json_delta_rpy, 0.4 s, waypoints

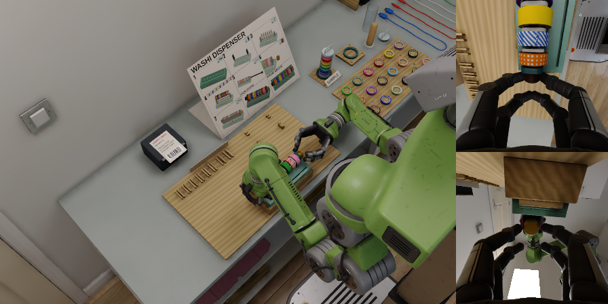R 418 -69 117, -1 100 0, -99 -1 -11, 30, tips 19 -23 147, 18 23 147, -18 22 147, -18 -23 147. L 417 152 104, 14 0 -99, -99 -1 -14, 19, tips 19 17 145, 18 -18 145, -18 -4 145, -18 5 145. Base. Camera -85 640 1462, 42 -33 -84, -68 -74 -5

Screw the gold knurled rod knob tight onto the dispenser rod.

{"right": {"position": {"x": 0.1, "y": -0.1, "z": 0.0}, "grip": 0.14, "thumb": {"thumb_x": 0.0, "thumb_y": 5.1, "thumb_z": 0.1}, "index": {"index_x": 0.0, "index_y": -6.3, "index_z": 0.0}, "middle": {"middle_x": 0.0, "middle_y": -8.1, "middle_z": 0.0}, "ring": {"ring_x": 0.0, "ring_y": 8.1, "ring_z": 0.0}}, "left": {"position": {"x": 0.1, "y": 0.0, "z": 0.4}, "rotation": {"roll": -0.4, "pitch": -0.1, "yaw": -0.2}, "grip": 0.04, "thumb": {"thumb_x": -0.1, "thumb_y": -30.1, "thumb_z": -17.0}, "index": {"index_x": -1.0, "index_y": 43.8, "index_z": -30.9}, "middle": {"middle_x": 0.0, "middle_y": 42.0, "middle_z": -35.0}, "ring": {"ring_x": 0.0, "ring_y": -42.0, "ring_z": -35.0}}, "base": {"forward": 0.0, "left": 0.1, "turn_left": 0.0}}
